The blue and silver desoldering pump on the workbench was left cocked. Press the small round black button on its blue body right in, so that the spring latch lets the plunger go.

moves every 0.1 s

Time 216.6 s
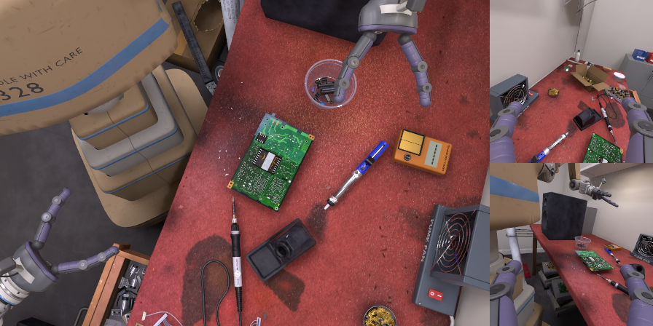C578 R427688263574507567568488427126t500426646i500574647e331673251 L554650310496529404402479497126t500575646i500426647e531582383

R499499501 L499498501
Lt500492504i500504502
Lt500463510i500514506
Lt500431507i500537510
L498499500t500411489i500557507
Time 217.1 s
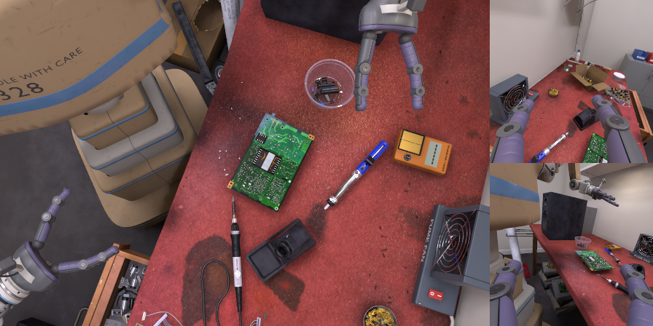C578 R427688264574507567568488427126t500426646i500574647e331673251 L554650310496529404402479497056t500522657i500449655e531582383

Lt500425476i500544504
Li500526500
L499498501t500482488i500513499
Lt500493495i500520498
Lt500497496i500528489
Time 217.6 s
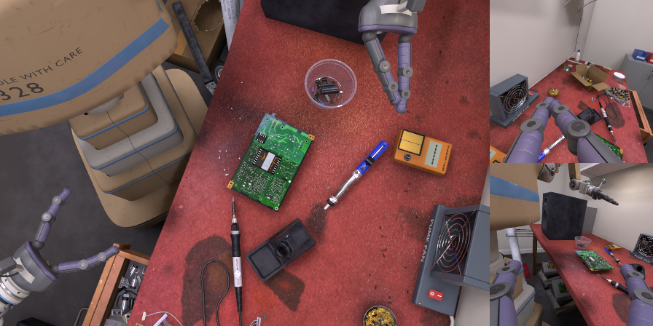C578 R427688264574507567568488427126t500426646i500574647e331673251 L554650310496529404402479497000t500480645i500470658e531582383

Lt500510501i500525473
Lt500516500i500519457
Lt500518501i500513461
Lt500515503i500513469
Lt500507500i500499489
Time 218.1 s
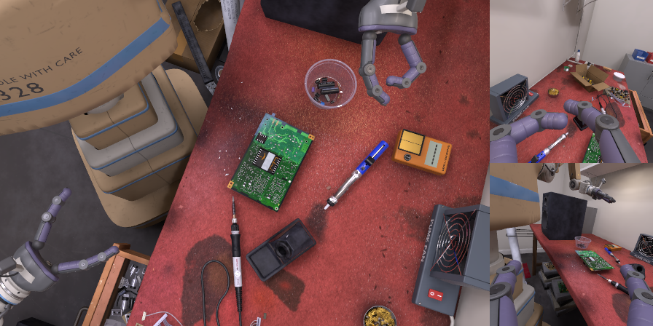C578 R427688264574507567568488427126t500426646i500574647e331673251 L554650310496529404402479497000t500499644i500488614e531582383

Li500498497
Lt500502501i500500496
L499500500i500501496
L499506498503500502500
L499517493507500504500e504503494
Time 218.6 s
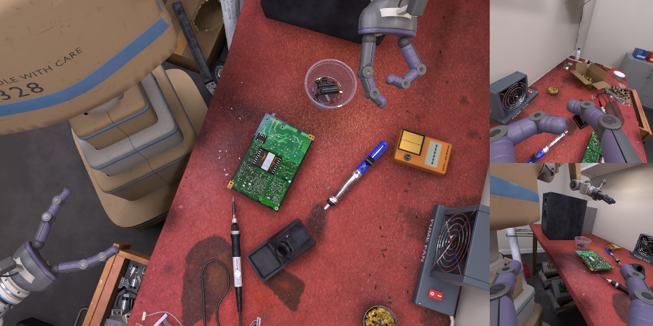C578 R427688264574507567568488427126t500426646i500574647e331673251 L554652309496532405403477497000t500501645i500487609e531583382

L499529489511499507500t500499500i500501499e507506491
L499539486514498509500e509508488
L499547485518497509500t500499501i500501499e511510484
L500553486521496509500e512511482
L500555488523494509500e512513481
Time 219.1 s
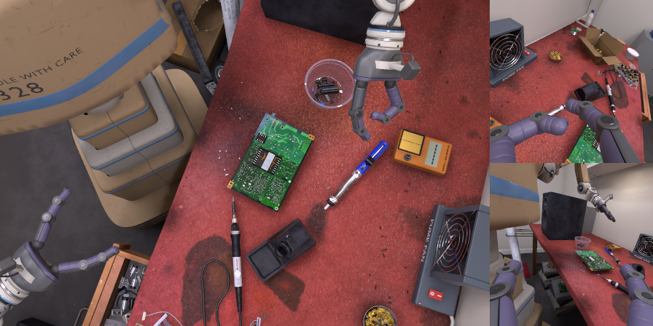C578 R427688263574507567568488427126t500426646i500574647e331672251 L554678302492558419408464483000t500500646i500488608e536588376

L502554490523492507500e511514481
L503550493523490505500e510515480
L504543496522488503500e509515482
L506536499521487501500e509515483
L508528502519487499500e508515485
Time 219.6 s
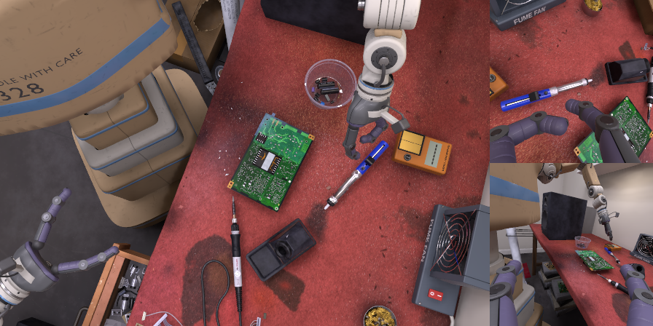C578 R427688263574507567568488427126t500426646i500574647e331673251 L557703299501585447418470452000t500500646i500489608e542596368

L509521504516487498500e507514487
L508515505513488498500e505512488
L507508505510490498500e504510491
L505504504507492498500e503509493
L503502503505495498500e502506494
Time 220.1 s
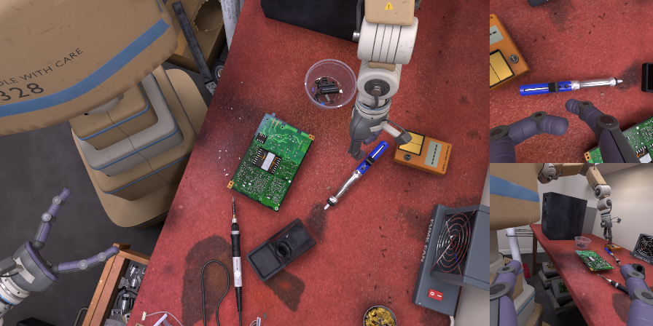C578 R427688264574507567568488427126t500426646i500574647e331673251 L562710301511593465428484433000t500500646i500489608e545603364

hold
L500498501501499499500
hold
hold
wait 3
L498497502
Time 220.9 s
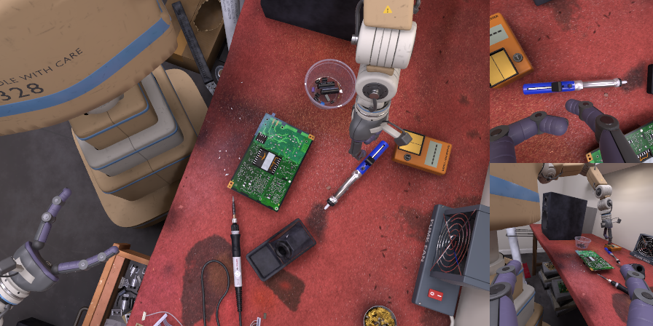C578 R427688263574507567568488427126t500426646i500574647e331673251 L562710302513593467428486432000t500500646i500489608e545603363

hold
hold
hold
L503502494
L506507488
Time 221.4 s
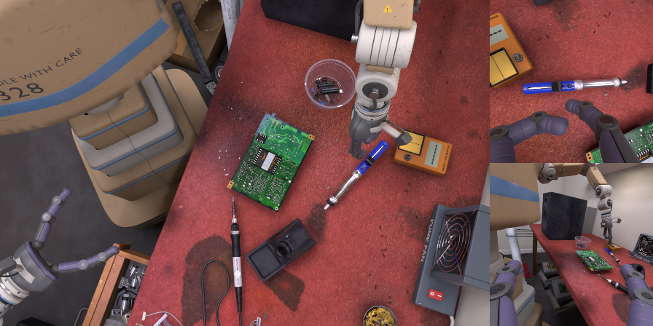C578 R427688264574507567568488427126t500426646i500574647e331673251 L563711301513593467428486432000t500500646i500489608e545603362

L507510486
L507510487
L504511492499500500500
L501509497
L500507500
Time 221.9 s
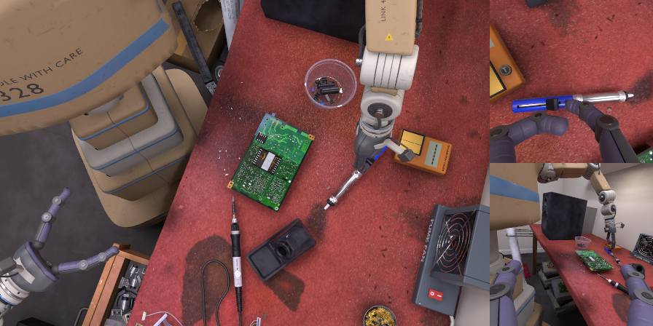C578 R427688263574507567568488427126t500426646i500574647e331673251 L566717295513593467428485432000t500500646i500489608e546608355

L499506500
L499505500
L500505501
L500505501
L499507502
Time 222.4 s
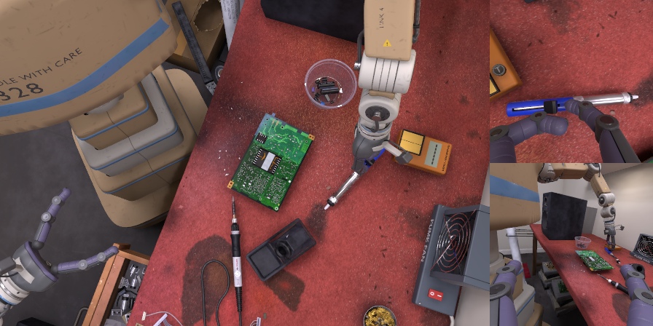C578 R427688263574507567568488427126t500426646i500574647e331673251 L566720295513593466428485432000t500500646i500489608e546611353

L500509502
L500509503
L501508504
L501508504t500503503
hold
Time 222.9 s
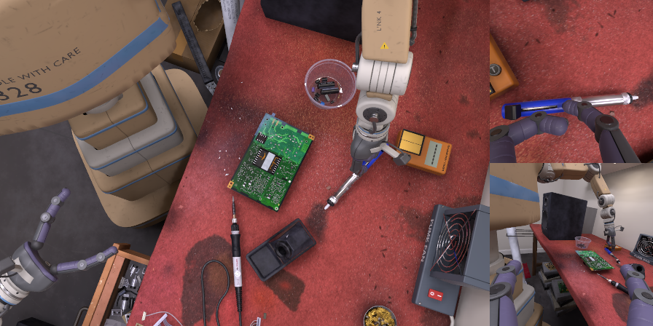C578 R427688263574507567568488427126t500426646i500574647e332672251 L565721294513593466428485432000t500497644i500489608e546612353

Lt500504503
Lt500505504
Lt500506504
L502507505t500506505
L501500505t500507505
L501491505t500507505
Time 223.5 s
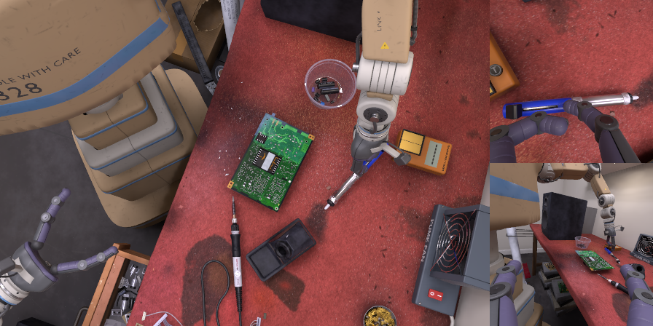C578 R427688263574507567568488427126t500426646i500574647e332673251 L566720295513593466428485432000t500498645i500489608e546611353

R500498501 L500479504t500507505
L498465503t500504502
L493454506t500498498
L488451509t500496497
L484456512
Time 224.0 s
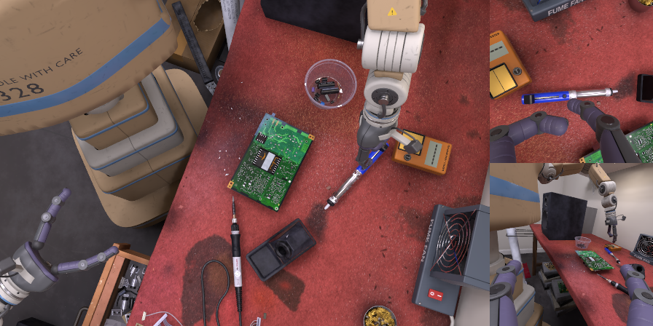C578 R427687263574507567568488427126t500426646i500574647e331673251 L563703297513593466428485432000t500502647i500489608e543599362

L481462515t500498499
L482474515
L486482512
L492491507
hold
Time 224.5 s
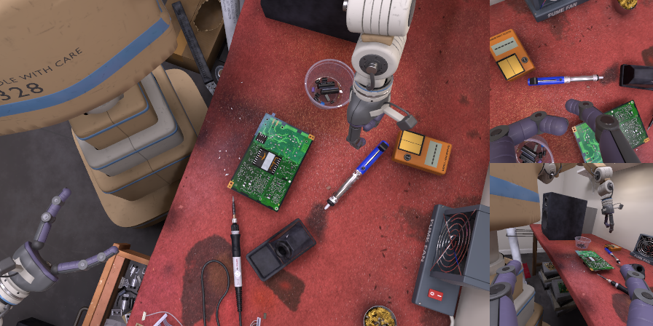C578 R427687263574507567568488427126t500426646i500574647e331672251 L556690303513593466428485432000t500500646i500489608e539591372

hold
hold
hold
hold
hold
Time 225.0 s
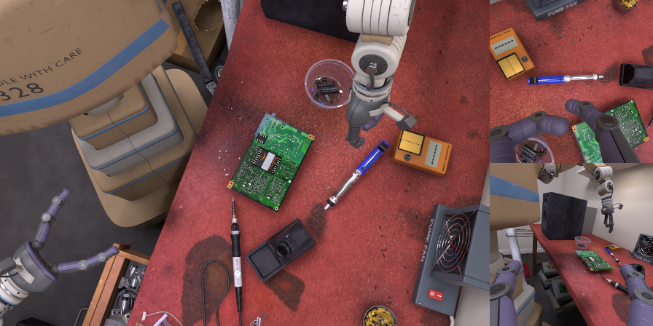C578 R427687263574507567568488427126t500426646i500574647e331673251 L556690303513593466428485432000t500500646i500489608e539591371

hold
hold
hold
hold
hold
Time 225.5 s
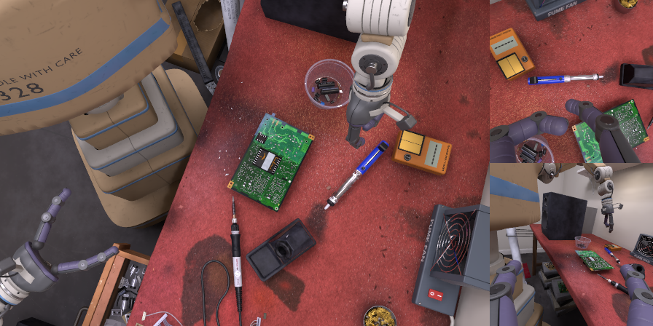C578 R427688263574507567568488427126t500426646i500574647e331673251 L556690303513593466428485432000t500500646i500489608e539591371

done
